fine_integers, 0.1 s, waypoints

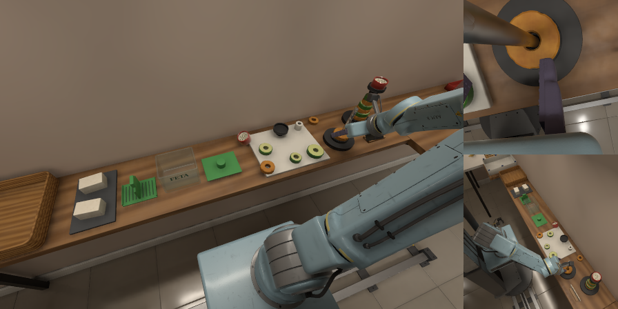R 355 -409 79, 58 -5 -82, -9 -100 0, 69. Base. Camera 12 160 573, 60 -20 -78, -32 -95 0
35466,-40909,7867,29637,-1281,9426,6938,0,0,0

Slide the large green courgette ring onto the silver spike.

34460,-37015,8264,29608,-1279,9400,6938,-1,-1,0
